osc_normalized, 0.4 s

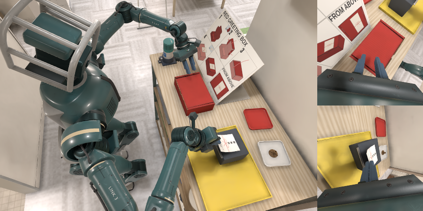R 500 -281 139, 73 0 -68, 68 -1 73, 0. L 535 114 128, 23 -49 -84, -90 -43 0, 27. Base. Camera 217 -519 878, 12 53 -84, 97 -25 -2

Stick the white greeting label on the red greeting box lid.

[-0.018, 0.292, 0.306, 0.012, 0.051, 0.003, 1.00, 0.000, 0.000, 0.000, 0.000, 0.000, 0.000, 0.51, 0.000, 0.000, 0.000]
